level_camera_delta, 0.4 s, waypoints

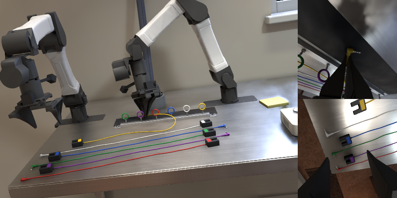R -351 300 945, 4 100 -1, 100 -4 -1, 75. L -75 401 1187, 10 95 -28, 85 6 52, 5. Camera 419, -4 28 96, 99 15 0

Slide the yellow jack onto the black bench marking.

R500500500 L498500500500500501515
